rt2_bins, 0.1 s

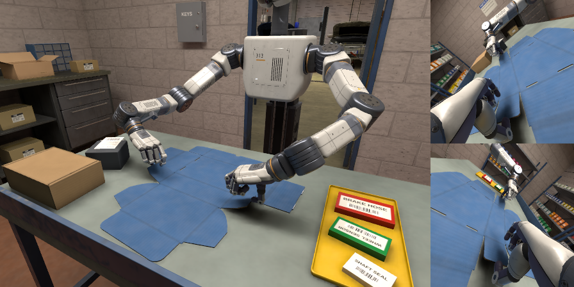R 666 -171 34, 4 25 -97, 16 95 25, 32, tips 15 13 108, 16 77 107, 6 44 74, -10 40 67, -22 39 60. L 664 161 33, 5 -24 -97, -17 95 -25, 32, tips 15 -13 108, 16 -76 107, 6 -44 74, -10 -40 66, -22 -39 59. Base. Camera 1185 427 450, -76 -52 -40, -56 83 -1

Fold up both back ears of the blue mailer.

0 128 133 133 128 128 128 187 128 129 128 128 128 128 128 128 128 128 128 128 128 128 128 128 124 133 128 128 128 184 128 128 128 128 128 128 128 128 128 128 128 128 128 128 128 128 128 128
